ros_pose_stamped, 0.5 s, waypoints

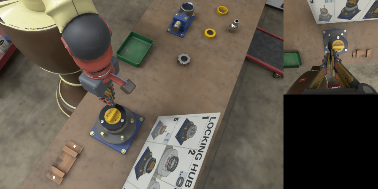R 462 -309 186, 0 -1 -100, -16 -99 1, 4. Camera 629 -487 726, -13 38 -91, 94 35 1
pose: {position: {x: 0.4623, y: -0.3093, z: 0.1860}, orientation: {x: 0.997, y: -0.078, z: -0.001, w: 0.005}}
gripper: {position: 0.0040}

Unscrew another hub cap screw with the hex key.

pose: {position: {x: 0.4623, y: -0.3094, z: 0.1813}, orientation: {x: 0.997, y: -0.076, z: -0.001, w: 0.005}}
gripper: {position: 0.0000}
